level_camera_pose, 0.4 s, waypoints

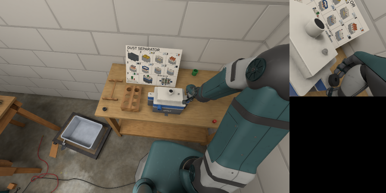R 298 675 418, 23 97 2, -8 0 100, 37, tips 15 21 124, 21 73 125, 4 73 126. Base. Head 21 58. Camera 826, 0 85 53, 100 0 0
R575669354523597502492500600037t500500500i500500500m500500500 B500500500 E500500

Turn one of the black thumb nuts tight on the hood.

R573669355527596504485500599038
